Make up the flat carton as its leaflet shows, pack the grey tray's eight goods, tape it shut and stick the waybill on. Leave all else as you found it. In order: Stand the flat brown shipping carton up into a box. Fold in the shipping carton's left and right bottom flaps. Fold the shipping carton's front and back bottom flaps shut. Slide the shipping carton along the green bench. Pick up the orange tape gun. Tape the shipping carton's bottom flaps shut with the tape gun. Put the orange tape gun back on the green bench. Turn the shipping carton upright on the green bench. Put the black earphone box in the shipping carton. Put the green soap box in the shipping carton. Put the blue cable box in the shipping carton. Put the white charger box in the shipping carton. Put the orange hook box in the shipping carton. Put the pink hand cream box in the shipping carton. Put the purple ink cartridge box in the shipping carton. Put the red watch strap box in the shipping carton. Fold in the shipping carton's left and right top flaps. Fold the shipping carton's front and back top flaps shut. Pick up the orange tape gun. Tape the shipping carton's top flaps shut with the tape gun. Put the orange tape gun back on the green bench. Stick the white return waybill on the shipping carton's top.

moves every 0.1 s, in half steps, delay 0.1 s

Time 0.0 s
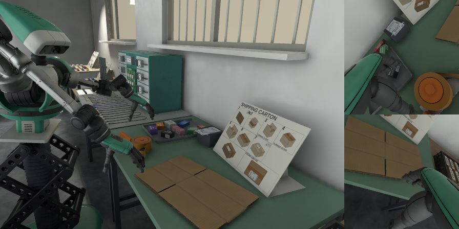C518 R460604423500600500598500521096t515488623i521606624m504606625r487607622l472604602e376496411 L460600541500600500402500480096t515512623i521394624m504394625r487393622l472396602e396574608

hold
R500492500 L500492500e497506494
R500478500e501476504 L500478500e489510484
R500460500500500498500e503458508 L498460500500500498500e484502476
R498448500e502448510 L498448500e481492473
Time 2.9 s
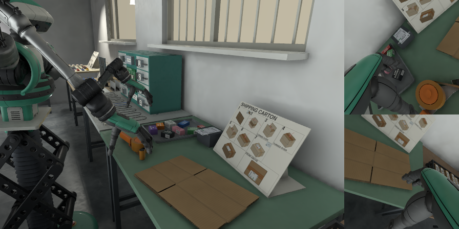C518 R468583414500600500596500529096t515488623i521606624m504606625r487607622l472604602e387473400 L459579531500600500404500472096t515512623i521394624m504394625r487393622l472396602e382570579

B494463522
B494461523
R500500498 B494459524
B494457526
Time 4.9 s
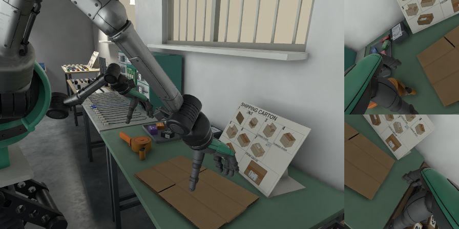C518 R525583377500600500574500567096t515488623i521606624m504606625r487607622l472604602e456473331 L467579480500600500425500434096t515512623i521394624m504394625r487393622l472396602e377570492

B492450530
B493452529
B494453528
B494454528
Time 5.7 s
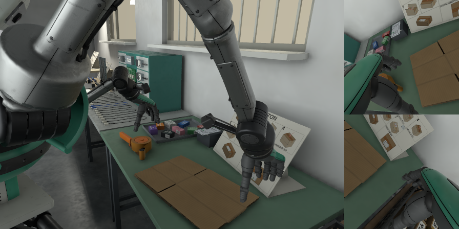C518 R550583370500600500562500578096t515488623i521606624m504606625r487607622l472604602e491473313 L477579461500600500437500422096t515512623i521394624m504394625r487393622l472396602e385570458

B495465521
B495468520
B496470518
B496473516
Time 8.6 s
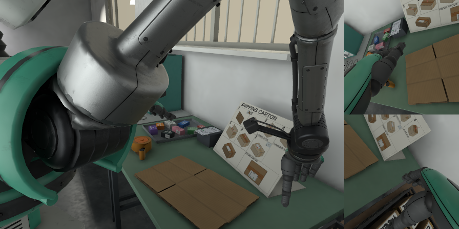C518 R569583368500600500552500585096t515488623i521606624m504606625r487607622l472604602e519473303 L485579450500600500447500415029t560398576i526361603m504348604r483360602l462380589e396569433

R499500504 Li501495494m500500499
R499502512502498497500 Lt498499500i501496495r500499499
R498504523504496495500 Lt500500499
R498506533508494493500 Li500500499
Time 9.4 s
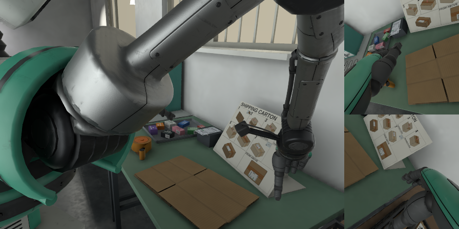C518 R568585378507599507547490588096t515488623i521606624m504606625r487607622l472604602e525480300 L485579449500600500447500415027t556396574i526361603m505347602r483355597l461380589e396569433

R495494564514496485500e534572468
R496486562512498484500e532582467
R499478559512500484500e529592467 Ll500498497
R502474551511504486500e524596471 Ll500499498
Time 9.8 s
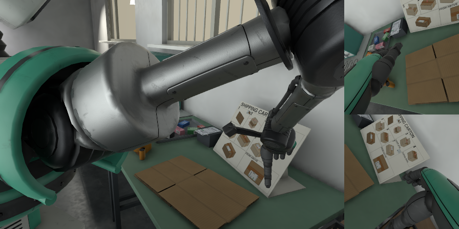C518 R568583392518597517542477588096t515488623i521606624m504606625r487607622l472604602e532495294 L485579449500600500447500415028t556396575i526360601m505347602r483355597l460377586e396569433

R506472539508508486500e519602474 Ll500500499
R509472524506510489500e512610474
R513470510502510494500e504610478 Ll500500501
R514474495497510498500e497608480
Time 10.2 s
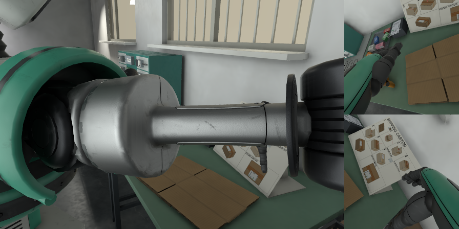C518 R570577401528594521545468584096t515488623i521606624m504606625r487607622l472604602e536516288 L485579450500600500447500415028t556396575i526360601m505347602r483355597l460377585e396569433

R515482484494510501500e488612489
R515490469492510504500e480608490
R511494458491508508500e474602495
R505504449488504513500e468596499
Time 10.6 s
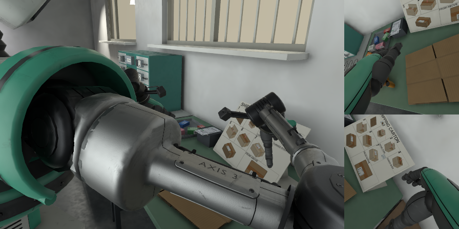C518 R574573397529595515552472581096t515488623i521606624m504606625r487607622l472604602e534539286 L485579450500600500447500415028t556396575i526360601m505347602r483355597l460377585e396569433

R502510447486502515500e465588504
R499514444488500516500e464578505
R495520444491498516500e461570506
R489524447491496516500e462562507
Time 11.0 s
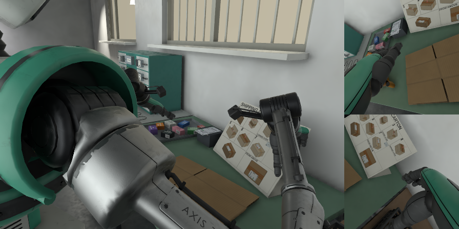C518 R574575384518598506556485581096t515488623i521606624m504606625r487607622l472604602e526559286 L485579449500600500447500415028t556396575i526360601m505347602r483355597l460377585e396569433

R489522452491494516500e466550509
R487520458494492515500e468542509
R488518466496494512500e474532508
R489516472496496509500e480524507
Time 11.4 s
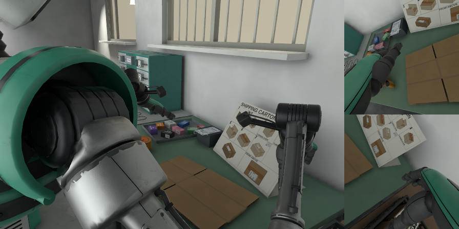C518 R571580373506600502554495584096t515488623i521606624m504606625r487607622l472604602e518571288 L485579449500600500447500415028t556396575i526360601m505347602r483355597l460377585e396569433

R492510481497496508500e486516505
R494504491e493508502
R498502496
hold
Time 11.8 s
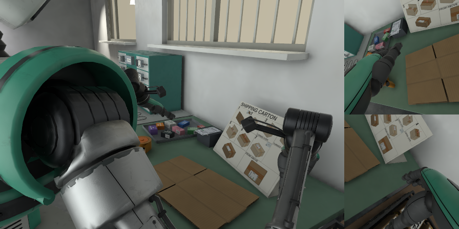C518 R569583368500600501552500585096t515488623i521606624m504606625r487607622l472604602e514575289 L485579449500600500447500415028t556396575i526360601m505347602r483355597l460377585e396569433

hold
hold
R481518538500490500500t500505501i500495501m500494500r500494500l500496502 L498514486492506507500
R463538577499480502500t500511501i500489501m500489500r500489500l500492504 L496530472486512515500
R458546591499476502500t500508501i500493501m500488500r500488500l500493504 L495538469484516518500
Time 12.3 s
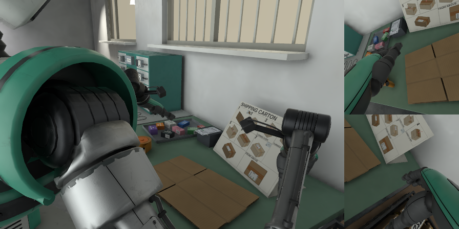C518 R568585371500600500550500587096t515489623i521604625m504605625r488605622l472603603e515575289 L484580448498600498446497416028t556396575i526360601m505347602r483355597l460377585e396570432

R458546591502476501500t500506500i500495500m500495500r500495500l500495502 L495536469482516517500
R456546589503474500500t500501500i500499500m500501500r500497500l501497502 L497536468482516517500e504496501
R454544588503472500500t500511501i500494500m500498500 L496536465482516517500e504488508
R453544590500470500500t500502500i500499500 L495536466484516518500e504492505
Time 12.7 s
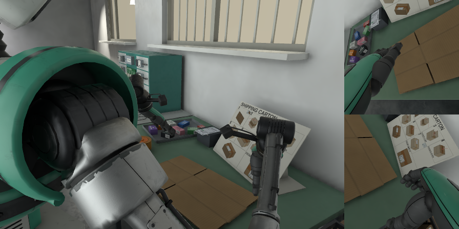C518 R558595390499600499533501594081t515499624i521595626m504595625r488594622l472595607e519576298 L483588441484598487438480425028t556396575i526360601m505347602r483355597l460377585e398570431

R453546590500470500500t500506500i500498500m500498500 L495536466484514515500e508494503
R453546590503470500500t500497499m500499500 L497536468484514515500e508488506
R453546590503472500500 L495538469482516517500e508484509
R452544589501472498500t500497500 L495536466482516517500e510484507
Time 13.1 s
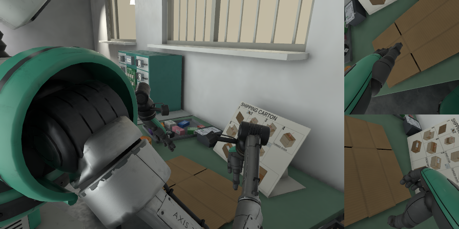C518 R549605409499600498511502599073t515504625i521592626m504593625r488593622l473594607e520578311 L482596433470593478434463435028t556396575i526360601m505347602r483355597l460377585e399568433

R450544587500472497500 L495538466482514517500e514486505
R450544587500472497500 L495536466485514516500e515486504
R450544590501474498500 L495538466485516516500e516486502
R450542590501474498500 L495538469484514515500e517486500
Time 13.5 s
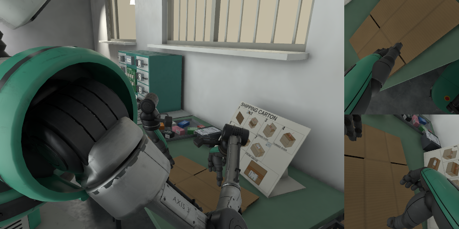C518 R539614426499600497492503600076t515501624i521592626m504593625r488593622l473594607e518580328 L480604427456585471433448447028t556396575i526360601m505347602r483355597l460377585e402565434

R449542589501476498500 L498540473485512514500e518490499
R449542589500478497500 L498544479490508510500e514492498
R453540583500480497500 L498544486494506505500e509500494
R469522552501486498500 L498526493496504502500
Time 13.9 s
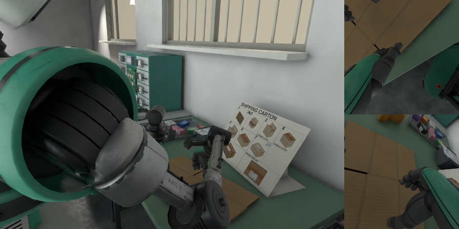C518 R527625447500600496472504596076t515501625i521592626m504593625r488593622l473594607e513578347 L479613420443576467435435461028t556396575i526360601m505347602r483355597l460377585e406563433

L498510496
R499500502
hold
hold
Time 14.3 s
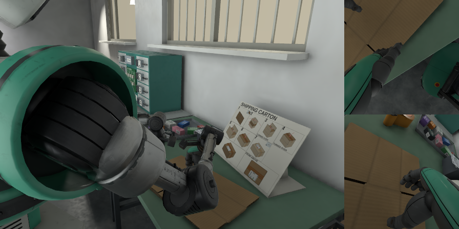C518 R523628453501600496466504594076t515501625i521592626m504593625r488593622l473594607e510575354 L479617419442574467435433464028t556396575i526360601m505347602r483355597l460377585e406563433

hold
L499504502
L500510500
L500512500
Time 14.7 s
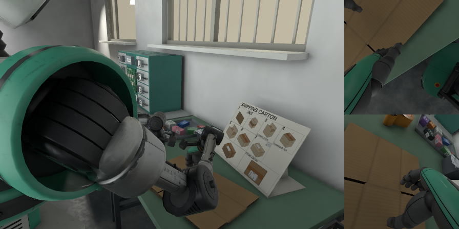C518 R523629454501600496466504594076t515501625i521592626m504593625r488593622l473594607e510575354 L479617419442575467435433464028t556396575i526360601m505347602r483355597l460377585e406563433

L500510500
L500510500
L500510500
L500510500
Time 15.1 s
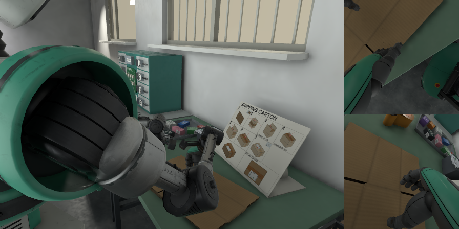C518 R523629454501600496466504594076t515501625i521592626m504593625r488593622l473594607e510576354 L479620419442574467435433464028t556396575i526360601m505347602r483355597l460377585e406564432

L500512500
L500512500
L500510500
L500510500
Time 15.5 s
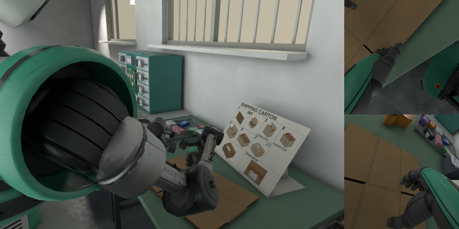C518 R523629454501600496466504594076t515501625i521592626m504593625r488593622l473594607e510576354 L479622419442574467435433464028t556396575i526360601m505347602r483355597l460377585e406565431

L500510497m500501501
L498498499m500499500
hold
hold
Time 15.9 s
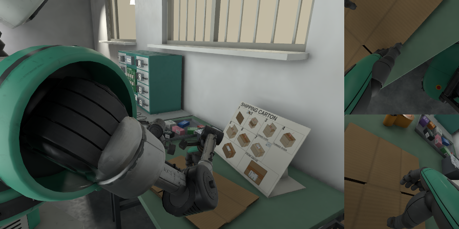C518 R523628453501600496466504594076t515501625i521592626m504593625r488593622l473594607e510575354 L479623419443575468434434463028t556396575i526360601m504347602r483355597l460377585e406565431

hold
Lm500501501
Lm500502501
R500506497 L496496495m500501501
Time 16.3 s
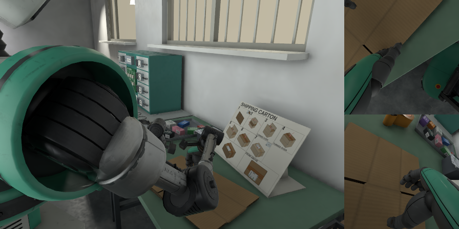C518 R523629454501600496466504594076t515501625i521592626m504593625r488593622l473594607e510576354 L479623419442575467435433463028t556396575i526360601m504346602r483355597l460377585e406565431

R500522493 L488488483m500499499
R502530491 L479484474
R499526494 L471490471
R498520499 L470500473
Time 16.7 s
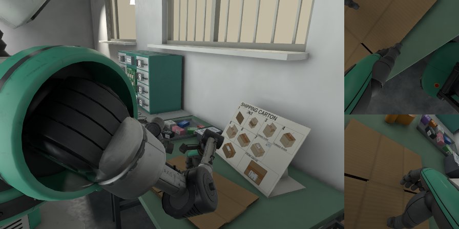C518 R523632452501600496466504594076t515501625i521592626m504593625r488593622l473594607e509576353 L476621416442575467435433463028t556396575i526360601m504346602r483355597l460377585e404566432

R498518499 L474510478500498503500
R500516500 L481516486
R500516500 L490522493
R500512500 L497520498
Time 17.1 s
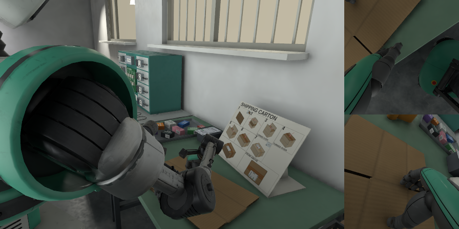C518 R523636452501600496466504594075t515501625i521592626m504592625r488593622l473594607e509577354 L471623411442574467436433463028t556396575i526360601m504346602r483355597l460377585e399568432

R501512498500502500500 L501512498
Ri500501500
Rm499502501
Rm499503501 L500500503
